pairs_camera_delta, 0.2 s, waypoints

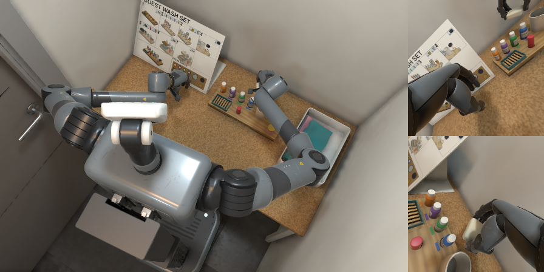R 245 -206 1445, 0 36 93, 0 -93 36, 53, tips 17 11 123, 27 80 125, 6 81 125, -15 74 121. L -97 -200 1448, 0 37 93, -58 76 -30, 36, tips 17 -20 124, 26 -72 125, 6 -73 125, -15 -73 121. Base. Camera 1408, 0 -36 -93

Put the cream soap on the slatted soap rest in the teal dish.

R: position x=-40 y=+8 z=-7 rotation rx=-0.2 ry=-5.2 rz=-13.1 grip=-14 thumb thumb_x=+1 thumb_y=+15 thumb_z=-2 index index_x=-1 index_y=-9 index_z=-1 middle middle_x=+0 middle_y=-6 middle_z=-1 ring ring_x=+0 ring_y=+0 ring_z=+0 | L: position x=+0 y=+0 z=+0 grip=-1 thumb thumb_x=+0 thumb_y=+0 thumb_z=+0 index index_x=+0 index_y=+0 index_z=+0 middle middle_x=+0 middle_y=+0 middle_z=+0 ring ring_x=+0 ring_y=+0 ring_z=+0 | base forward=+0 left=+0 turn_left=+0.0
